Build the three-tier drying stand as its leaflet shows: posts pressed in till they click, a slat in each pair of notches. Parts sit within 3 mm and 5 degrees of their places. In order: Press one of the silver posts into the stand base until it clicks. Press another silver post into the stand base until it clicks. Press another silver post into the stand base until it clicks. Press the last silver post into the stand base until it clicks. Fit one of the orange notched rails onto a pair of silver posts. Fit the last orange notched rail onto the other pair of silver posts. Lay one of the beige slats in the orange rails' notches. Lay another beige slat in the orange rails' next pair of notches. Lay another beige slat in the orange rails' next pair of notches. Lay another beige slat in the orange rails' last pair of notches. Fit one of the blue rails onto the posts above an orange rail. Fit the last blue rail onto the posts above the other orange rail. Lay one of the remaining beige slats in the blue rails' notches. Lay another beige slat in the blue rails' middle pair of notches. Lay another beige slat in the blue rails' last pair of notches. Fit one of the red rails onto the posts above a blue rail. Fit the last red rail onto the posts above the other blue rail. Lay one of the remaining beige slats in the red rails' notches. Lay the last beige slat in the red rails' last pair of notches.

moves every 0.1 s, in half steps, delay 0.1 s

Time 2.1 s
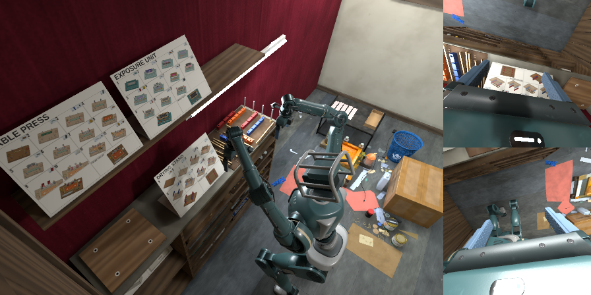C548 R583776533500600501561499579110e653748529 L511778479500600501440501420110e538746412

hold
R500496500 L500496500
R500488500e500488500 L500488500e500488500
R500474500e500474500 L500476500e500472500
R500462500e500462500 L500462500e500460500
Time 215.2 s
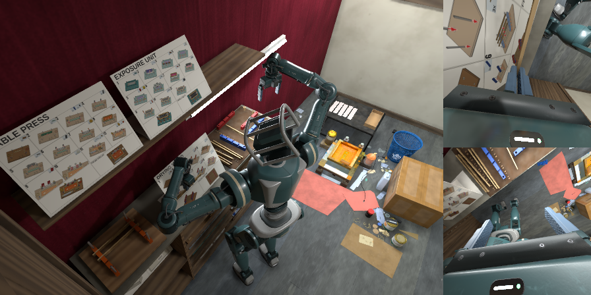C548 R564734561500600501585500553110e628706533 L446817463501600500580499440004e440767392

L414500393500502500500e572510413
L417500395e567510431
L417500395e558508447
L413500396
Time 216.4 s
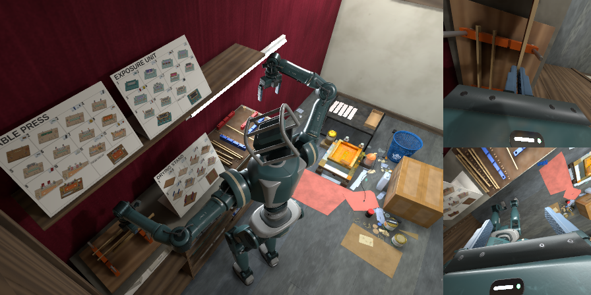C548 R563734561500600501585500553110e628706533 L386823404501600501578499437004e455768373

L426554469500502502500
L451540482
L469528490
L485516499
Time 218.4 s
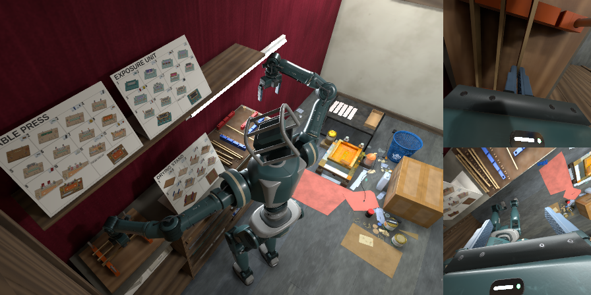C548 R564734561500600501585499553110e628706533 L373842397499600499577500436004e444768385

L500514500
L500510500498500500500
hold
hold
L497508496
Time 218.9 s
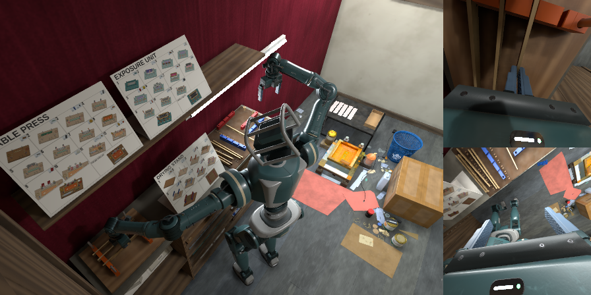C548 R564735561500600501585500553110e628706533 L373843397499600500577501436004e444769386

L494506493
hold
hold
L498502498
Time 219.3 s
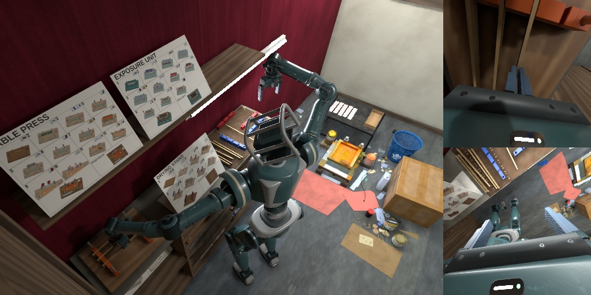C548 R564734561500600501585500553110e628706533 L372844397499600499577500436004e444769386

hold
hold
L498508500
L500512500
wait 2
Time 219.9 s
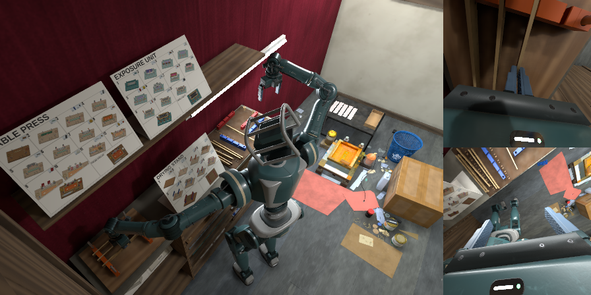C548 R564734561500600501585500553110e628706533 L372844397499600499577501436004e444769386

L500506500502500498514
L500502500
L500500500
L502496500500500500500
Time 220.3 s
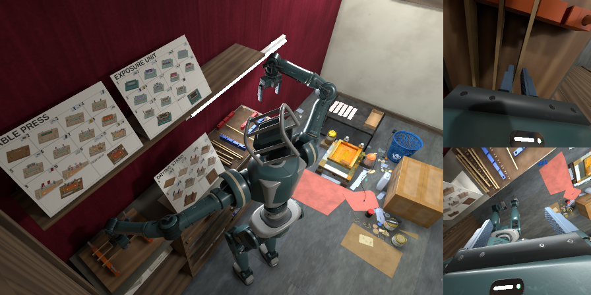C548 R563734561500600501585499553110e628706533 L372844397500600500577500436018e444769386

hold
hold
hold
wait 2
L500482500
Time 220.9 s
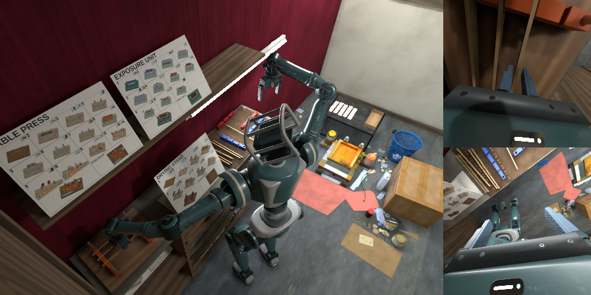C548 R564734561500600501585499553110e628706533 L372844397500600500577500436018e444769386

L502464502
L521446512500506500500e522502471
L542434524500514500504e538502455
L569426539500524500500e548506445
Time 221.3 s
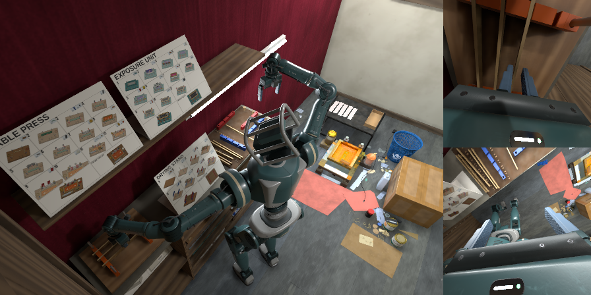C548 R563734561500600501585499553110e627706533 L374838398500600500576500435018e446768383

L590428550500532500504
L604440558500536500500
L611450562498538498500
L613466572500538498500e533504475
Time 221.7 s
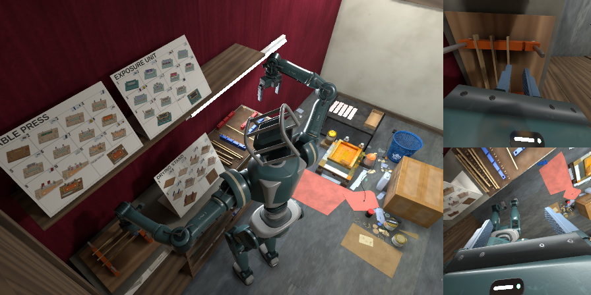C548 R564734561500600501585499553110e627706533 L391823408499600500561501421024e457769371

L609478583500534498500
L603488593500530498500
L597494600499526496500
L592498607501524496500e465500528
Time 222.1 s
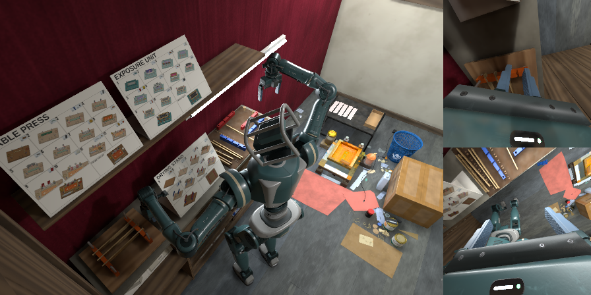C548 R564734561500600501585499553110e627706533 L413817425498600499540500408024e462769368

L591502610502522498500e453502540
L589502610502520498500e440500556
L589502610500520498500
L589502612500520498500
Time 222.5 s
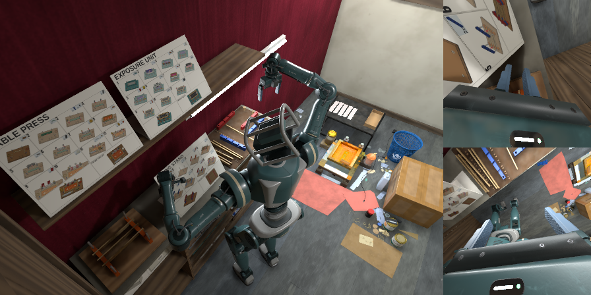C548 R564734561500600501585499553110e627706533 L432817447499600500525500403024e452768376

L587500611500520498500
L587500611502520498500
L587500611502520498500e444494634
L587502611502520498500e455486646
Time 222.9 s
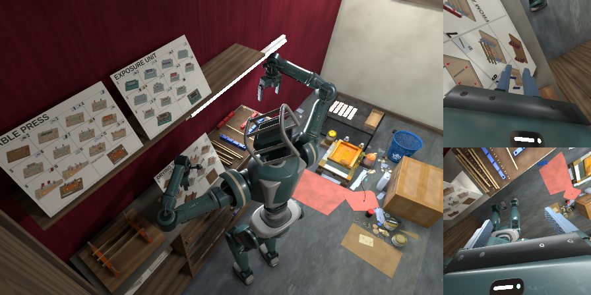C548 R564734561500600501585499553110e627706533 L450817471499600499510499401024e437767398

L587500611502520500500e469486656
L587500611500518500500
L584500607500518498500
L576502598502518498500
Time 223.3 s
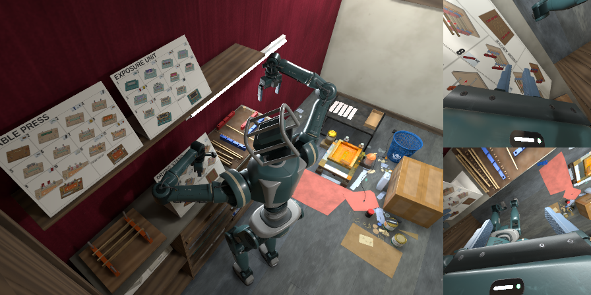C548 R564734561500600501585499553110e627706533 L468817494499600499496499400024e430765430

L564500583502516500500
L547500560502510500500
L531500539502506500500
L512500518
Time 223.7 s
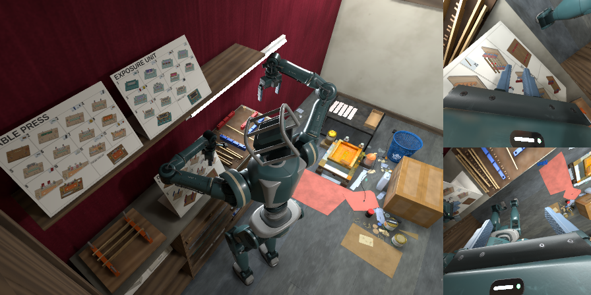C548 R564734561500600501585499553110e627706533 L482817512499600499485499401024e434765455

L503500505
hold
hold
hold
B501497500
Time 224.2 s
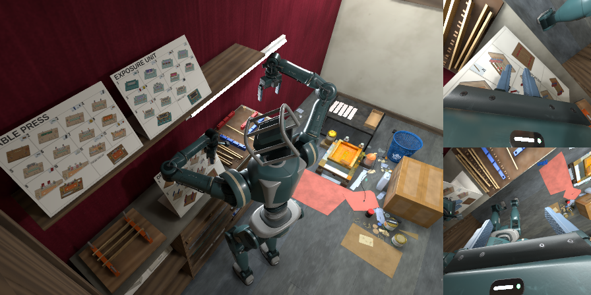C548 R564734561500600501585499553110e628706533 L484817514499600500484500401024e435765457

B503492500
B506485500
B508479499
B510475499
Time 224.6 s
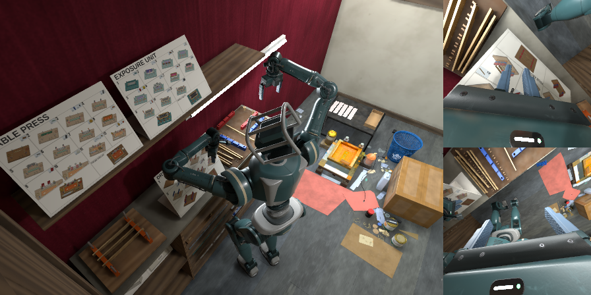C548 R566734565500600501585499553110e629706535 L486817517500600500484500401024e437765460

B511471499
B513467500
B514465499
B514463499
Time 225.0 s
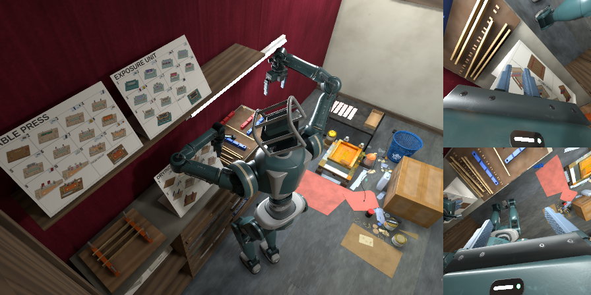C548 R574734576500600501585499553110e637706546 L494817528500600500484500401024e444765471

B514463499
B514464500
B513466499
B512469499
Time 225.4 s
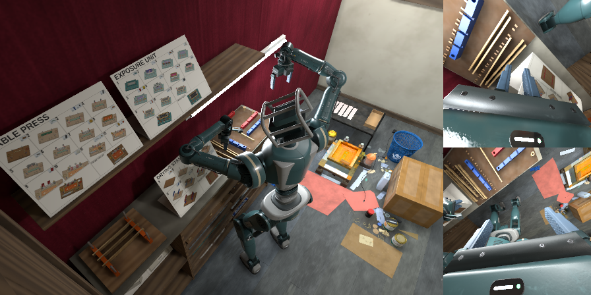C548 R585734589500600501585500552110e647706559 L505817542499600500484500401024e454765484

B511472499
B509476500
B507481500
B505487500
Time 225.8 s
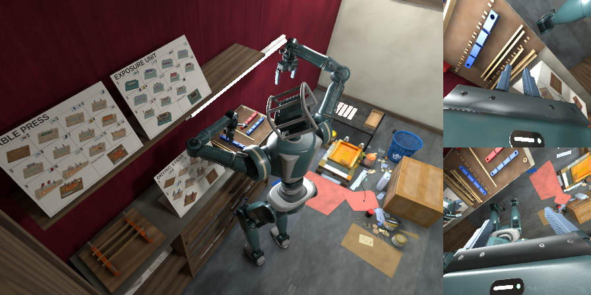C548 R592735599500600500585500552110e655706569 L512817552499600500483500401024e462765495

B503493500
hold
hold
hold
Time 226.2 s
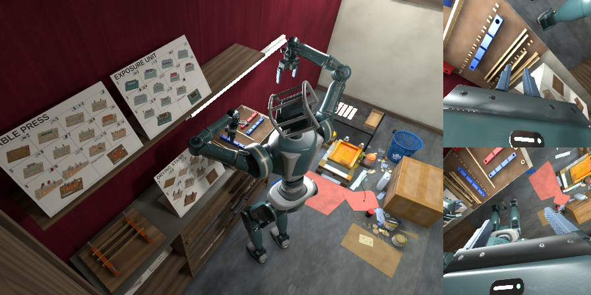C548 R594734601500600501585500552110e658706572 L514817554499600500483500401024e465765498

hold
hold
L505500515500504500500
L512500536500510500500
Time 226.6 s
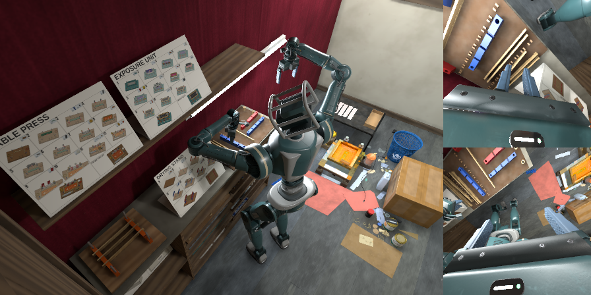C548 R594734601500600501585499552110e658706572 L514817554500600500483500401024e465765498

L522502565500518500500
L530504590500526500500
L537508613500532500500
L541514624500536500500
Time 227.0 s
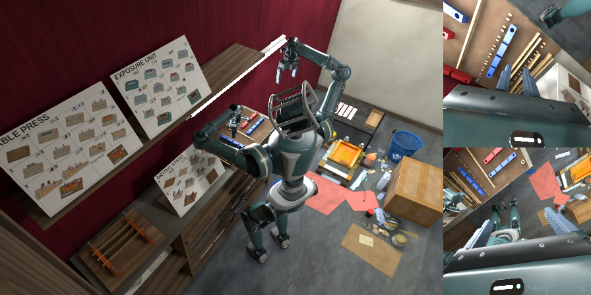C548 R594734601500600501585499552110e658706572 L519817570500600500469500405024e470765510

L542528628500536500500
L541542624502534500500
L536548609502532500500
L530546590502530500500
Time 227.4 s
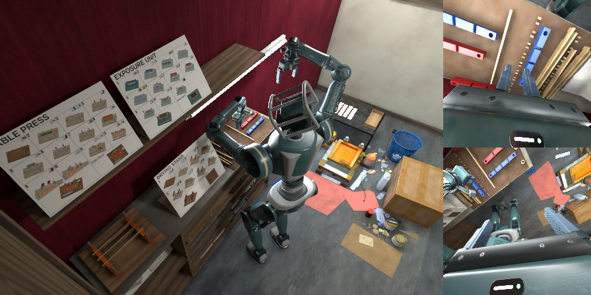C548 R594734601500600501585499552110e658706572 L527824596500600499446499416024e487768530

L520538563502518500500
L512528536
L504514518
L501504506
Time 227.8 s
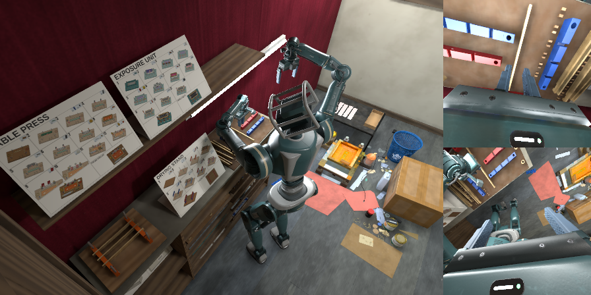C548 R594734601500600501585499552110e658706572 L531831607500600499437499422024e500772539

hold
hold
hold
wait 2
L498516500500502500500
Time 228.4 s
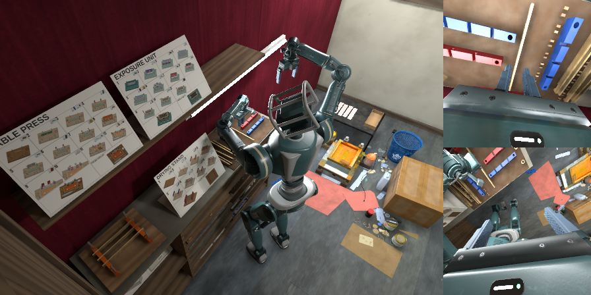C548 R594734601500600501585499552110e658706572 L531831608500600500437500422024e501772539

L494534501
L494558499
L496570501
L500570500
